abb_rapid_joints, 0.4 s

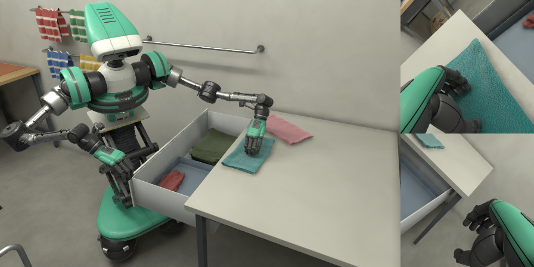R joints 45 64 -31 118 74 -57 -1, 526 -195 281, 13 11 -99, 75 64 17, 43, tips 15 18 125, 21 76 126, 4 75 125, -13 76 122, -27 78 109. L joints 66 41 -25 52 79 -89 -70, 620 375 222, -1 1 -100, -44 90 1, 54, tips 15 -12 124, 21 -81 126, 4 -81 125, -13 -82 121, -27 -84 109. Torso joints 181. Base. Camera 1454 -457 976, -72 48 -50, 57 82 -4
T_ROB_R: MoveAbsJ [45.3,64.5,-31.3,117.9,73.9,-56.9,-0.7], vmax, fine, tool0;
T_ROB_R: g_MoveTo 42.6;
T_ROB_R: Set_thumb [15.2,17.9,124.5];
T_ROB_R: Set_index [20.9,75.5,125.6];
T_ROB_R: Set_middle [3.8,75.5,125.4];
T_ROB_R: Set_ring [-12.8,75.9,121.8];
T_ROB_R: Set_little [-27.5,77.9,109.3];
T_ROB_L: MoveAbsJ [66.3,41.0,-25.0,52.3,78.9,-89.0,-69.5], vmax, fine, tool0;
T_ROB_L: g_MoveTo 53.8;
T_ROB_L: Set_thumb [14.9,-12.5,124.1];
T_ROB_L: Set_index [21.3,-81.1,125.5];
T_ROB_L: Set_middle [4.1,-81.4,125.1];
T_ROB_L: Set_ring [-12.6,-81.7,121.5];
T_ROB_L: Set_little [-27.1,-83.9,109.2];
Set_torso [180.8];
Set_base [0.0,0.0,0.0];

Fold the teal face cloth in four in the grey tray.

T_ROB_R: MoveAbsJ [45.3,64.4,-31.3,117.9,73.9,-56.9,-0.7], vmax, fine, tool0;
T_ROB_R: g_MoveTo 42.8;
T_ROB_R: Set_thumb [14.9,17.7,124.3];
T_ROB_R: Set_index [20.9,75.4,125.7];
T_ROB_R: Set_middle [3.8,75.5,125.3];
T_ROB_R: Set_ring [-12.7,75.6,121.8];
T_ROB_R: Set_little [-28.0,77.4,109.3];
T_ROB_L: MoveAbsJ [66.1,40.7,-25.0,51.6,78.8,-88.4,-70.2], vmax, fine, tool0;
T_ROB_L: g_MoveTo 53.3;
T_ROB_L: Set_thumb [14.8,-12.5,124.1];
T_ROB_L: Set_index [21.3,-80.9,125.5];
T_ROB_L: Set_middle [4.1,-82.0,125.1];
T_ROB_L: Set_ring [-12.6,-81.5,121.4];
T_ROB_L: Set_little [-27.2,-83.9,109.2];
Set_base [0.1,-0.2,0.0];
